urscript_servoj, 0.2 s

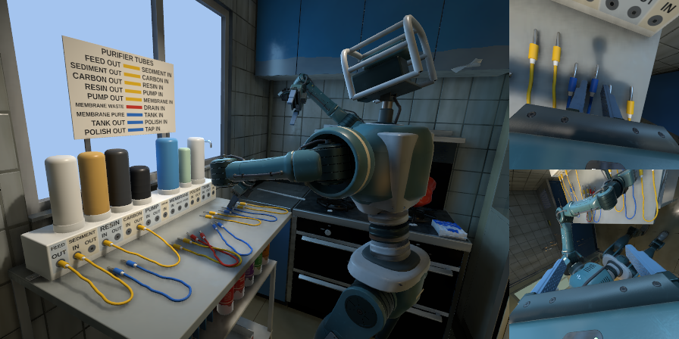R joints 104 25 -58 64 -48 107 -145, 451 -70 437, -32 65 -69, 35 -60 -72, 110. L joints 77 27 -91 89 48 -84 95, 573 148 29, 44 24 -87, 48 -88 0, 26. Torso joints 460. Base. Camera -293 778 431, 74 -64 -22, -65 -76 4
servoj([1.8096, 0.4313, -1.0147, 1.1154, -0.8395, 1.8683, -2.5229]) # right
rq_move(0) # right
servoj([1.3476, 0.4774, -1.5931, 1.5567, 0.8441, -1.4684, 1.6546]) # left
rq_move(194) # left
set_torso([0.460])
set_base([0.000, 0.000, 0.0000])

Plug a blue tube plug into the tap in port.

servoj([1.8094, 0.4306, -1.0151, 1.1142, -0.8397, 1.8684, -2.5235]) # right
servoj([1.3187, 0.4708, -1.6022, 1.5319, 0.8179, -1.4377, 1.6565]) # left
set_base([0.000, 0.000, 0.0001])
